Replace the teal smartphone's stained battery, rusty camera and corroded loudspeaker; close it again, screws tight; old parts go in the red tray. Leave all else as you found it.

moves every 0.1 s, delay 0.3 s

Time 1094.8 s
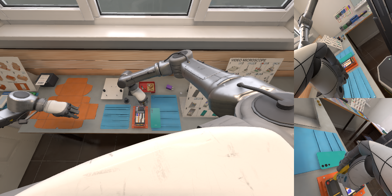C560 R493683344506600496562494421004t517542633i526562635m507562634r489536573e542590344 L399651303530595500405530500000t523452587i519450634m506453580r489456571e350568233 E482560

R503502500500554501500
R503501500501553501500
R503501499501553501500
R503502499501552501500
R503502499501550501500
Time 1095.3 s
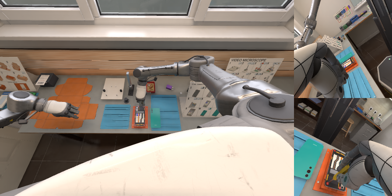C560 R493683344500600494471495405004t517543633i526562635m507562634r489536573e565594342 L398651302530595500405530500000t523452587i519450634m506453580r489456571e349568233 E482560

R502502499501544501500
R502502498501538501500
R502502498501533501500
R502502498501532501500
R501502498501535501500
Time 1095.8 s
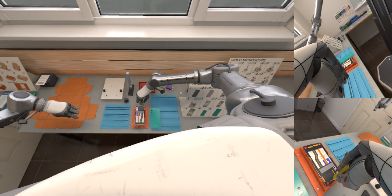C560 R493683344498600498406497466004t517543633i526562635m507562634r489536573e593598331 L398651303530595500405530500000t523452587i519450634m506453580r489456571e349568233 E482560

R501502497501540500500
R501502498501546499500
R501502498501551499500
R501503499501554499500
R502503499501553499500
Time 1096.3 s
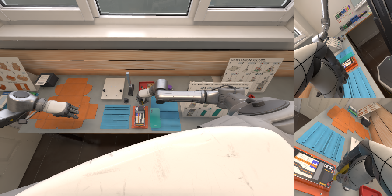C560 R493683344497600499403497523004t517542633i526562635m507562634r489536573e600613313 L398650303530595500405530500000t523452587i519450634m506453580r489456571e349568233 E482560

R502502499501543498500
R502502498501532498500
R502503499501518499500
hold
hold
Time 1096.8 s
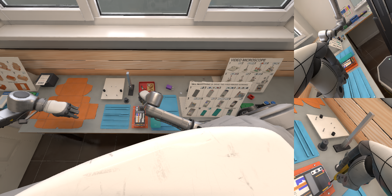C560 R493683345498600501453498588004t517542633i526562635m507562634r489536573e583640277 L398651303530595500405530500000t523452587i519450634m506453580r489456571e350569234 E482560

hold
R501498499
R501496499
R501494499
R501492499
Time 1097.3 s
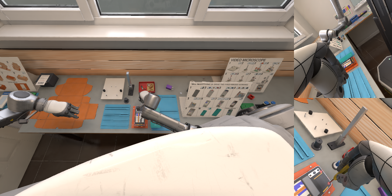C560 R493683344499600502462498593004t517542633i526562635m507562635r489536573e577642272 L398651303530595500405530500000t523452587i519450634m506453580r489456571e349569234 E482560

hold
hold
hold
R501499499500497500500
R502498499500492500500
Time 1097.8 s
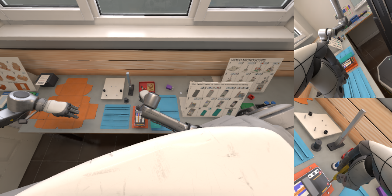C560 R493680344499600502462498593004t517542633i526562635m507562634r489536573e577642272 L398651303530595500405530500000t523452587i519450634m506453580r489456571e349568233 E482560

R503497499500483501500
R503497499500475502500
R503496500500470502500
R504497499500470502500
R503497499500476502500
R502497499499484501500
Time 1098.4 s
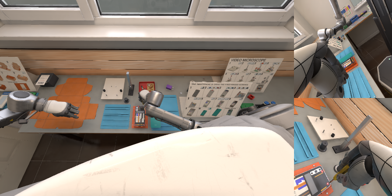C560 R494680344498600501438497579004t517542633i526562635m507562634r489536573e589636282 L398651303530595500405530500000t523452587i519450634m506453580r489456571e349569234 E482560

R501498499499492501500
hold
hold
hold
hold
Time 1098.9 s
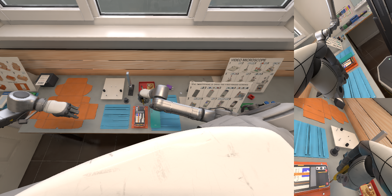C560 R494679343496600500417497556004t517542633i526562635m507562634r489536573e596629291 L398651303530595500405530500000t523452587i519450634m506453580r489456571e349568233 E482560

R501499500e495505494
Re488512483
Re483517476
Re486513482
hold
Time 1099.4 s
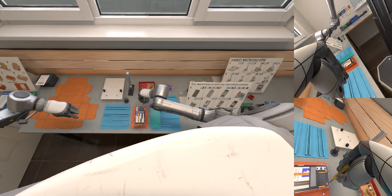C560 R494679344495600500417496556004t517542633i526562635m507562634r489536573e594632288 L398651303530595500405530500000t523452587i519450634m506453580r489456571e349569233 E482560

hold
hold
R501499499500493500500
R501499499500485500500
R501499500500472500500
